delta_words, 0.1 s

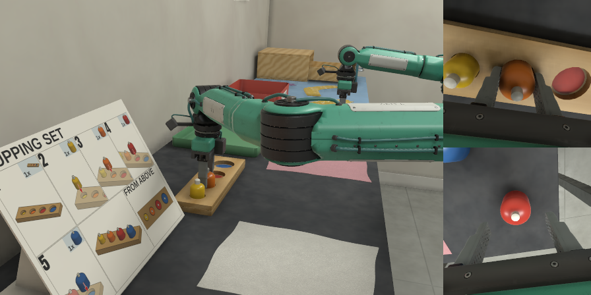R 459 382 1614, 0 100 0, 28 0 96, 74. L -27 437 1052, -1 100 1, 27 0 96, 42. Base. Camera 478, 1 32 95, 100 -3 0

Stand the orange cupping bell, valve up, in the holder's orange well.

R right 0 tipaway 0 L down 2 tipaway 0 open 14 B500500500
